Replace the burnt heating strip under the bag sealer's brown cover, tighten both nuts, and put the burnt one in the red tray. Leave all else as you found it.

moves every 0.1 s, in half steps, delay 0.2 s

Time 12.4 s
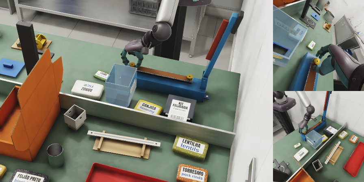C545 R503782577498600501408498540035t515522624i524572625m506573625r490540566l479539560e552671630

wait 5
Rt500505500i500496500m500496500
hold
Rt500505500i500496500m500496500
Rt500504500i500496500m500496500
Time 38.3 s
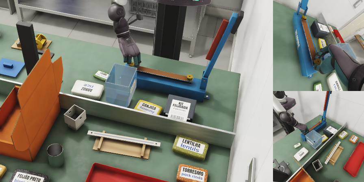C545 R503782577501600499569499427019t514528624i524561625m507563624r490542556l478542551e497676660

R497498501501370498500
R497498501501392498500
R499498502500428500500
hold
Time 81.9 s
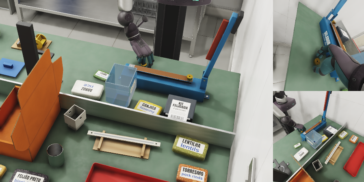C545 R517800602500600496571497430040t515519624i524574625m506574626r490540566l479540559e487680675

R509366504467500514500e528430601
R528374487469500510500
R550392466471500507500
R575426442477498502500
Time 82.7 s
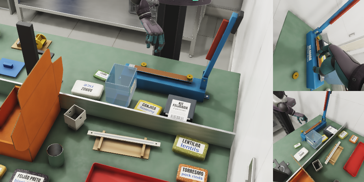C545 R530772591493595470572484432040t515519624i524574625m506574626r490540566l479540559e492669687

R611498406514500490500
R612498404523498491500
R611498403529500493500
R608496404533500493500
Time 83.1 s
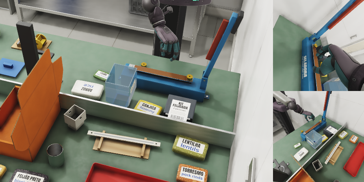C545 R546772577499597476571484432040t515519624i524574625m506574626r490540566l479540559e500667667

R602496409534500496500
R583504430530500498500
R558516453522500500500
R531518475
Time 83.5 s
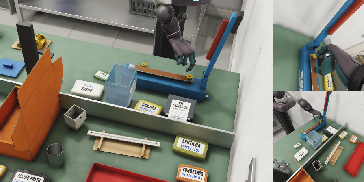C545 R562772563502600493571494430040t515519624i524574625m506574626r490540566l479540559e522663648

R514514490
R504506498502500501500
hold
hold
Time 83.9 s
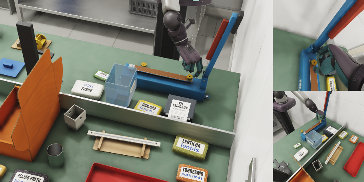C545 R566775560501600499571498429040t515519624i524574625m506574626r490540566l479540559e528665643

hold
hold
hold
R499498502
R497498501
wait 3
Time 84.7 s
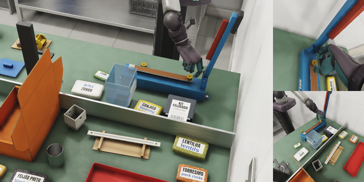C545 R566775560501600499571498430040t515519624i524574625m506574626r490540566l479540559e529665642

hold
R499514502t500503500i500499500m500498499
R500530500t501507499i499497500m500496499r500500498l500500499
R500542500t500502500i500499500m500498500r500500501l500499500
R500542500t500505499i500497499m500497499r500500499l500500499
R499532502t500499500i500499500m500501500r500500501l500500501
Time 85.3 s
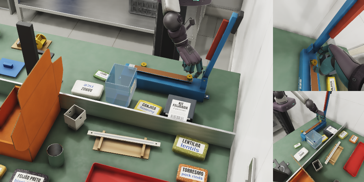C545 R566777560501600499571498429033t515523624i524572625m506571625r490540565l479540559e528667641

Rm500501500
Rm500501501
hold
hold
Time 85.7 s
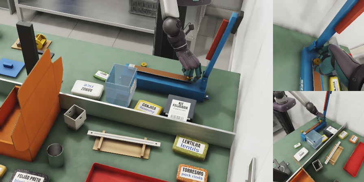C545 R565782560501600499571498429033t515523624i524571625m506571625r490540566l478539559e526670639

Rt500503501i500495500m500495500
hold
Rt500504500i500495500m500495500
Rt500505500i500495500m500495500
Rt500505500i500495500m500495500
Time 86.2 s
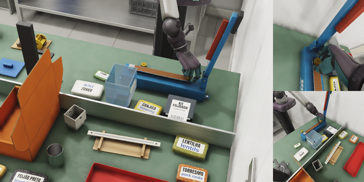C545 R565782560501600499571498430027t515525625i524567625m506567625r490540566l478539560e526670639

Ri500499500m500500499
Rt500504498i500498499m500497498
Rt500510496i499495498m500494497r500501498l501500498
Rt501516495i499491497m500491497r500500497
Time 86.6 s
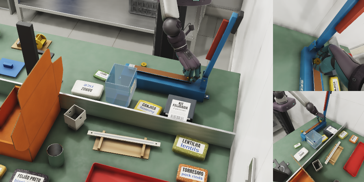C545 R565782560501600499571498430022t515528625i524565626m506566625r490540566l478539560e526670639

Rm499491497r500500497l501500497
R501498503500496500500r500500497e505500496
R499498502500478500500t501512497i499494499r500500497l500500498e497512491
R500498500500452500500t500509498i499495499m500493498r500500497l500500498
R500498500500420500500r500500497l500500498
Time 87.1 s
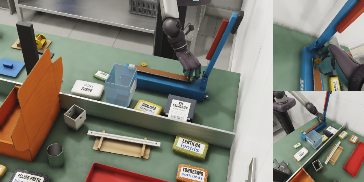C545 R566782560501600499573499431019t516530624i524563625m506565625r490540562l479539556e526670639

R499498502500396500500t500510497m500495498l500501498
R499498502500378500500t500512497m500495498r500501497l500501498
R499498502501372498500t499514496m500494498l500501498
R501498503501368498500t499516495i499494498l500501498
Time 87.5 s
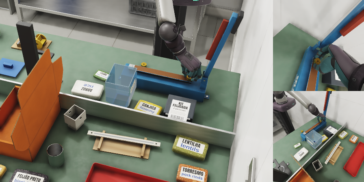C545 R566782560501600499596499471020t517529624i524563625m506564625r490540559l479540553e523678634

R501498503501368498500t499517495m500493497r500501499
R501498503500366500500l500501499
R501498503500370500500t499516495r499501499
R501498503502382501500
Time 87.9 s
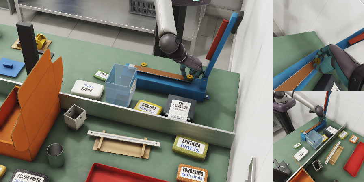C545 R565782559502600500593498538019t517529624i524563625m506563625r490541557l478541551e528693624

R502498504502402501500
R502498504502432501500t498516495r500501499
hold
hold
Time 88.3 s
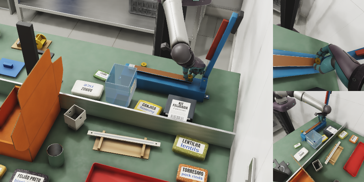C545 R565782559501600501559499581019t516529624i524563625m506564625r490542556l478542551e540703617

hold
hold
hold
R502498504500502500500t499512497i499496499m500495498
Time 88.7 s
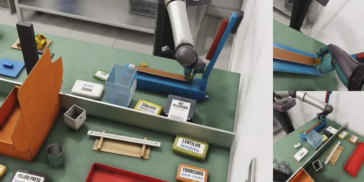C545 R565782559501600501553498585019t516529624i524563625m506564625r490543556l478542551e542704616

R502498504500508500500t500504499i500499499m500498499
R502498504500528500500t500499500i500501500m500501500
R502498504500554500500t500497500i500503500m500503500
R501498503500586500500t500497500i500504500m500504500
R501498503500612500500i500503500e423428547
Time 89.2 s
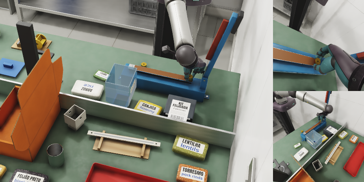C545 R565782560501600501558498581022t516527624i524563625m506565625r490543556l478542551e539703617

R499498502498628499500
R499498502499638497500i500501500m500501500r500498502l500499501
R498498503499640497500i500502500r500497503l500500503
R501496503499642497500m500502500
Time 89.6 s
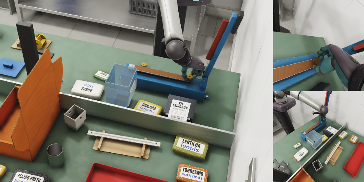C545 R566782560501600501592499539028t516524624i524567625m506568625r490542556l478542551e528691625

R501498503500642500500r500501504l500500503
R501498503500642500500r500501504l501497503
R498498503500642500500l501498503
R494498501499642502500r500500502
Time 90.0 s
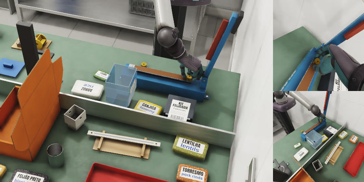C545 R566782560502600500595498468029t516524624i524569625m506568625r490540560l478541555e523676635

R492500494499640502500m499503501
R499502502499632502500t499500500i500500501r500500502l500500501
R498498503499614502500r500500502l500500502
R499494502499592502500r500500502e658462502
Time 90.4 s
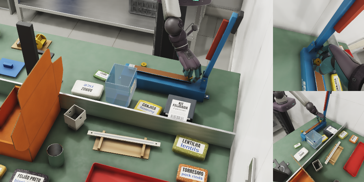C545 R566782560501600500549499413030t516524624i524569625m506569625r490541563l478540557e535665640

R497494501499574502500r500500502
R498494499498562503500
R499496502499558502500l501499501e648498506
R500494500499556502500
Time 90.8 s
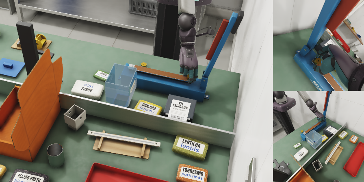C545 R566782560501600499502499400030t515524624i524569626m507570626r490541565l478540559e557660640

R501494498499556502500
R500498500499556502500
R499500504500544500500
hold
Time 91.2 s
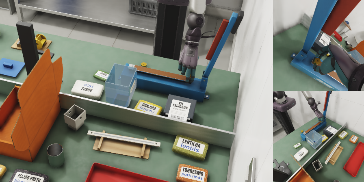C545 R566782559500600498473498404030t515524624i524569626m507570626r490541566l479539560e571660641

hold
hold
R499500502
hold
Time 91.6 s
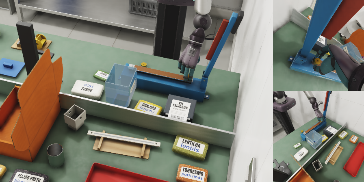C545 R566782560499600498458498409030t515524624i524569626m507570626r490541566l479539560e572660641

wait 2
Rt500505500i500494500m500494500
hold
Rt500505500i500493500m500494500
Rt500504500i499498499m500499499
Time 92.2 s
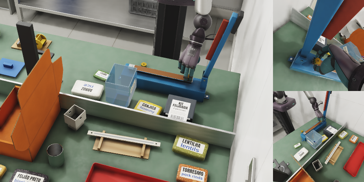C545 R566782560499600498458498409023t515528624i524565626m507566626r490541566l479539560e572660641

Rt500503499i499497499m500497499
Rt501509497i499495498m499494497r500500498l500501498
Rt501510497i499493498r500500497l501500497
Rt501509498l501500497
R498498503500494500500r500500497l501500497
R498498503500476500500r500500497
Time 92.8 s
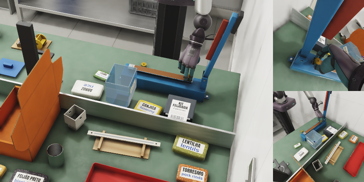C545 R566782560499600498458498409019t515529624i524563625m506565625r490540564l479539557e572661641

R496498502500458500500l500500498e489496502
R498498503500444500500r500500497l500500498
R498500503500440500500
R498500503500438500500t500509498i499495499m501495499r500501497l500501498
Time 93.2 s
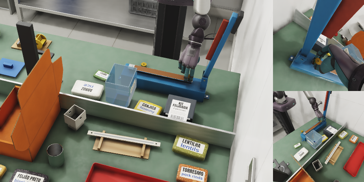C545 R566782559499600498470498405019t516529624i524563625m506564625r490540561l479539555e571660641

R498498503500438500500
R498498503500432500500t499511497i499493498m500494498l500501498
R499498502499412497500t499512497i499492498r499501498
R499498502499390497500t499513496m500493497l500501499
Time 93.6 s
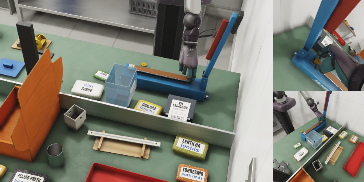C545 R566782560499600499501499400020t516529624i524563626m507565626r490541558l479540552e552660640

R497496501499374497500t500513496r500501499
R496496502498364499500t501513496r500502499
R496498502498360499500
R496498502498358499500
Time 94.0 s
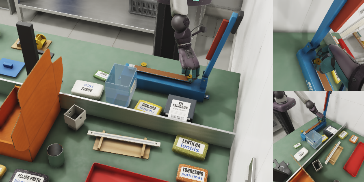C545 R566782560501600499553499415019t514529624i524562625m507564625r490542556l478541551e532667639

R496498502498358499500
R496498502500358500500
R497498501500360500500
R499498502500360500500
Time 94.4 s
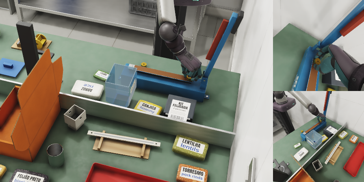C545 R566782560501600499596498473019t515528624i524561625m507563625r490543556l478541551e526679632

R499498502501358498500
R499498502501362498500
R499498502502376501500
R502498501502398501500
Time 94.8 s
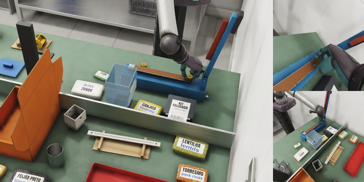C545 R565782560502600500590498544019t515529624i524562626m507564625r490543556l478541551e533695621

R502498501502432501500
hold
hold
R501498503
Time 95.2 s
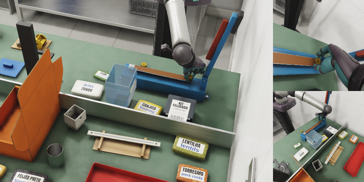C545 R565782559501600501556498583019t515529624i524562626m507564625r490543556l478541551e543704616

hold
hold
hold
hold
R502498504
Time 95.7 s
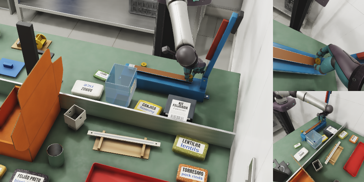C545 R565782559501600502553498585019t515529624i524562626m506564625r490543556l478541551e543704616

Rt501514496m499494498
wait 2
Rt501510498i499496499m500496499
R502498504500506500500t500503500i500499500m500499500
R502498504500528500500t500499500i500501500m500501500
R501498503500554500500t500497500i500504500m500504500
R501498503500586500500t500497500i500505500m500505500
R498498503498612499500e424420548
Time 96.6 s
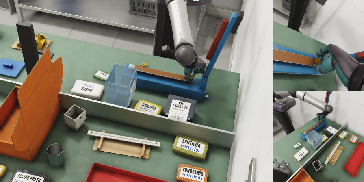C545 R566782560501600502561498579024t515526625i524564626m506565625r490543556l478541551e541702617

R498498503498628499500
R498496503498638499500
R498498503500640500500i500502500r500499501l500499501
R499496502501642498500t500501500r500499502
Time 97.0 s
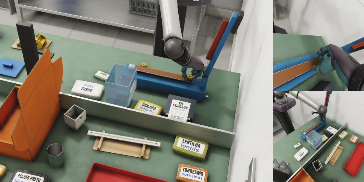C545 R566782560501600500595499531029t515524625i524567626m506568625r490543556l478541551e530690625

R499498502501642498500r500498502l500500502
R498498503500642500500r500498502l500500503
R498500503499642502500r500500502l501500502
R494500501499642502500r500500502
